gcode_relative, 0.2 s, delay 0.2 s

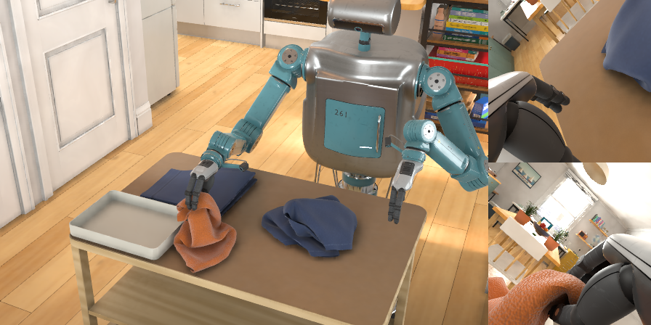R 744 -268 916, 60 0 -80, 80 0 60, 11, tips 15 30 124, 20 59 125, 4 54 125. L 474 229 888, 0 0 -100, -100 0 0, 96, tips 15 12 123, 21 -106 124, 4 -106 125. Base. Camera 2005 471 1829, -80 -37 -47, -42 91 0

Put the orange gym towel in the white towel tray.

T1 G91 G1 X8.9 Y-0.3 Z-10.6 A-0.1 B0.6 C0.0 S0.0
